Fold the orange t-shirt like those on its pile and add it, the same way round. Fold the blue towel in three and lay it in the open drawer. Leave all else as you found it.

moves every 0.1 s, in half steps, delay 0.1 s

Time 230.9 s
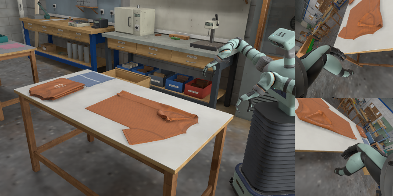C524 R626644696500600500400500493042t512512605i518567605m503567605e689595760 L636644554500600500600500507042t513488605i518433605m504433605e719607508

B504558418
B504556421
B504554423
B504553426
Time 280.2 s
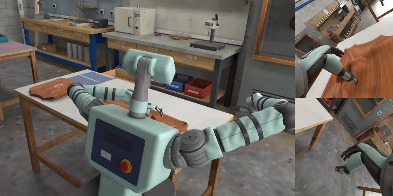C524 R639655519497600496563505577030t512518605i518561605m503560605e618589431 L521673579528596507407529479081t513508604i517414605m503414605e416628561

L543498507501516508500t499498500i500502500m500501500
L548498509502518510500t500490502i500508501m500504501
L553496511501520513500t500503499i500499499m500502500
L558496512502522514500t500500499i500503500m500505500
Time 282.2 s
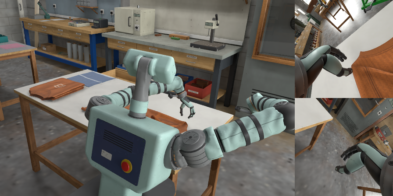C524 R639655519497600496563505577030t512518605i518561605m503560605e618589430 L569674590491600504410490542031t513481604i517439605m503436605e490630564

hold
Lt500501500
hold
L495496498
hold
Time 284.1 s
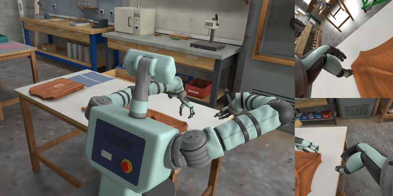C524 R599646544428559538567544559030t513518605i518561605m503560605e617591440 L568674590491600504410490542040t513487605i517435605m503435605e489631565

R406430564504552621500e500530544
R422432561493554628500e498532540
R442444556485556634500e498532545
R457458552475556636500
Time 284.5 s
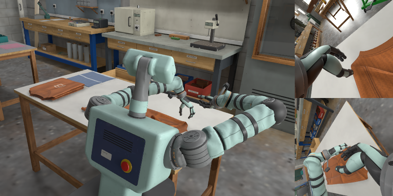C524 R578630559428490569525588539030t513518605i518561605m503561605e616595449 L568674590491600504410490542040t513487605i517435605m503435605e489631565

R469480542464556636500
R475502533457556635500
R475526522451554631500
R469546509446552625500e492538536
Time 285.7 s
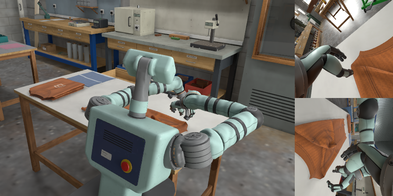C524 R550655558520584550419486557030t513518605i518561605m503561605e610614471 L568674590491600504410490542040t513487605i517435605m503435605e489631565

R447514449455518536500e490516513
R458510460462512528500e492516512
R469504470473508518500e495514509
R480500480483506512500
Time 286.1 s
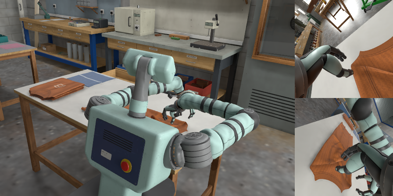C524 R538660547498599515432488572030t513518605i518561605m503561605e608617473 L568674590491600504410490542040t513487605i517435605m503435605e489630564

R491496489
R498496495498500501500
hold
R499498498
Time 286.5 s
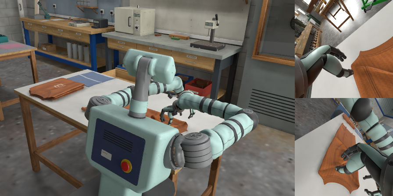C524 R535660544493599507434490575030t513518605i518561605m503561605e608617474 L568674590491600504410490542040t513487605i517435605m503435605e489631565

hold
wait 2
R501498497
hold
hold
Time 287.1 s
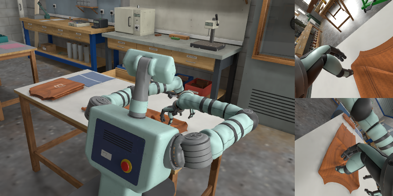C524 R536660544493600507434490575030t513518605i518561605m503561605e608617474 L568674590491600504410490542040t513487605i517435605m503435605e489631565

hold
R498502496t500499500i500501500m500501500 L498498496
R498508496t500498500i500502500m500502500 L498500496i500499500
R499518498 L498504496
R499528498t500498500i500502500m500502500 L498506496
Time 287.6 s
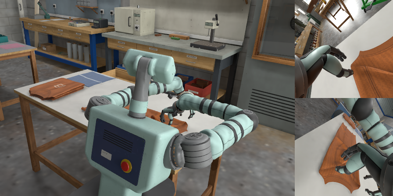C524 R536662544493600507434490575032t512517605i518562605m503562605e608618474 L568675590491600504410490542040t513487605i517435605m503435605e489631565

R499536498499500498500t500498500 L498510496501500497500
R497538499t500497500i500502500m500502500 L498512495m500499500
R497542497 L498514495
R498544496i500502500m500502500 L498516496499500498500
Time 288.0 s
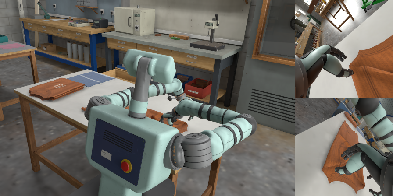C524 R536671544494600507434491575037t512515605i518564605m503564605e608623474 L568678590492600504410491542040t513487605i517434605m503434605e488633565

R499542498497500499500 L500516496
R499540498t500498500i500502500m500502500 L499514494t500501500i500499500
R499534498 L498514495
R498528496 L497514497
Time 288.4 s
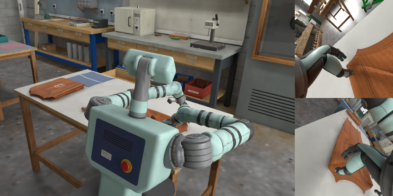C524 R536681544495600506434492575040t512513605i518566605m503566605e607629475 L569682590493600504410492542041t513487605i517434605m503434605e488635564

R498524496 L497514497
R499522498 L498516496
R499518498 L499516498
R499516498 L498516496
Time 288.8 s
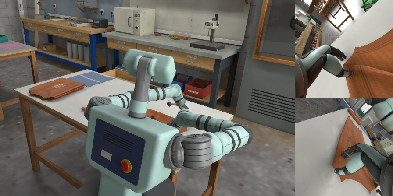C524 R535686544495600506434492575042t512512605i518566605m503566605e606634474 L569686590493600504410492542042t513488605i517434605m503434605e489637564

R499512498 L498512496
R499506498 L498506496
L497502497500500500500
Rt501500500
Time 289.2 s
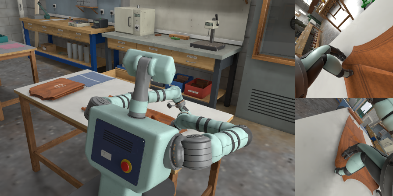C524 R535689544495600506434492575042t512512604i518566605m503566605e606636474 L569689590493600504410492542042t513488605i517434605m503434605e489639563

R499502498
hold
Rt501502500i500498500m500498500 Lt500498500i501502500m500502500
Rt501505500i500497500 Lt500494500i500503500
R496502502503500501500t501512498i500492499m500496499 L493502499501500502500t501487498i500508499m500504499
Rt502524495i500485498m500492498 L491502500502500504500t502475494i500516497m500508498
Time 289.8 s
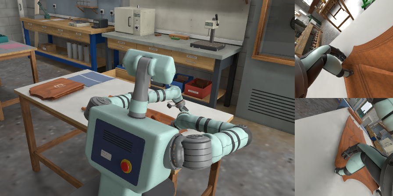C524 R535689544495600506434492575040t512513604i518565605m503565605e606636474 L569689590493600503409493542038t513486605i517434605m503435605e490639563

R495502502t503527493i499484497m500491498 L492502501t504465486i500525493m500512496
R495500502502500504500t504531487i499478493m501487497 L494500501502500504500t503471488i500521494m500512497
R496500502t502519492i499484495 L496496500t501484494i500512497m500509499
R498498501503500501500t501508497i500491497m500493499 L495496498t500494499i499507499m500504501
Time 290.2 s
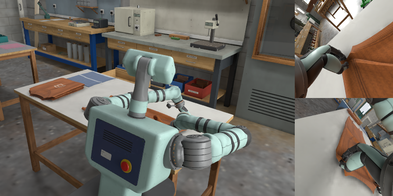C524 R535689545493600507434490575002t514538599i517551603m504554603e606637474 L567689590491600504410490542002t515463599i518450602m503446602e489639563

R496498500503500501500t501503500i500494499m500497501 L493496499502500504500t500497500i499505499
R496500500503500503500t501500501i501496499 Lt499499501i499504500
R496500502t500499502i500496500 L494498501502500504500t499501501i500503500m500502500
R496500502503500503500t500498502i500497500 L493498499504500505500t499503502i500502500m500501501
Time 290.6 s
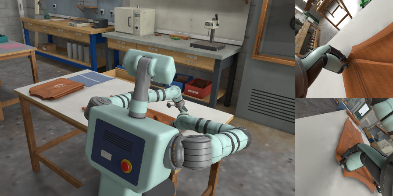C524 R534689545492599509434487574002t513536601i517550604m504551604e606638474 L567689591489599505410488542003t514464601i517450604m503447604e489638563

R495500502503500503500t500500501 L493500499504500505500t498509503i501498501m500500501
R496500502503500503500t501504499i500496499m500498500 L494500501502500505500t499505502i500499501m500499501
R496500502504500505500t502506498i500495499m500497500 L494500501502500505500t500498500i500502500m500501500
R496500502506500504500t502513494i500490496m500495499 L494500501502500505500t501486495i499509497m500504498
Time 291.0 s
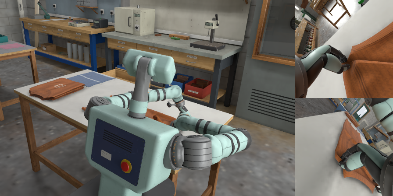C524 R534689546489599512435484574002t512535602i517548604m504550604e606639474 L566689591485599507410484541008t513469603i518450605m503447605e490638563

R495500502506502504500t503519491i499486494m500493498 L492500501502500505500t502477490i499515494m501508497
R495500502t504526485i499481491m500491496 L493498499502500504500t504471483i499520490m501511495
R495500502t505526485m500491496 L493498499t504472483
Rt505526486
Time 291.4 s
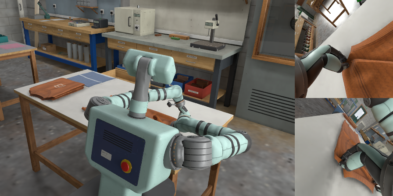C524 R533689547487598515436480574000t512535602i517547604m503548604e606642473 L565689591482598508411480541001t513464602i517452604m504450604e490637563

Rt504524487i500483492 Lt504474485
Rt505526486i499481491m501490496 Lt504473484i498520490
Rt505528483i500479489m501489495 Lt504471483i498522489m500510496
Rt506529483i501478489 Lt504471482
Rt505530482m500488494
Lt504470481m500511495
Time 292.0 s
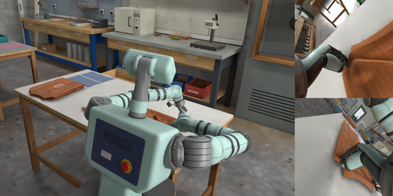C524 R533689547487598515436480574000t512536602i517547604m504547604e606642473 L564689592482598508411480541000t514464602i519452605m504450604e490637563

Ri499477488
Li498523488
hold
Rt505531481 Lm501511495
hold
Rt505531481
Ri498477488
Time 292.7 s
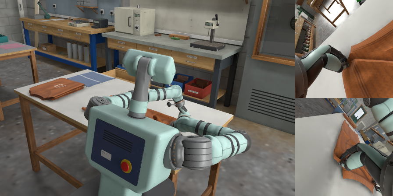C524 R533689547487598515436480574000t513536603i518547605m501546604e606642473 L564689592482598508411480541000t514464602i517452605m504451604e490637563

hold
Rm503489495
R497496499 L497494499
R497488499497498499500 L497488499499500498500
R496478502497498497500m501488494 L496476500498502496500
R495468502497498497500i498476487 L494466501498502495500
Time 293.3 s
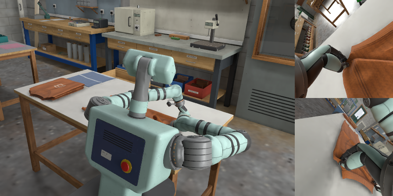C524 R532688547487598514435481574000t513536603i517547605m504546605e605641473 L564688592482598508411481541000t514464602i517452605m504451604e489637563

R492460501496498495500 L491458500497502493500
R492458501493498494500 L489456500497502493500e492482508
R492458501493496494500 L490458502497504493500e495480504
R493462503493496494500i497477487 L492462501497504493500
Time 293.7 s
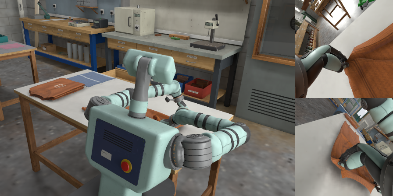C524 R531680548490599510434486573000t515535603i519546605m508546605e604633477 L563680593487599506411486543000t514464602i517452605m504451604e486634566

R491466504492496492500 L491464504494504492500
R487468506491496491500 L487468506493504490500
R484470509491496489500 L485470507492504486500
R483470510488496488500t504532480 L482470508491504484500
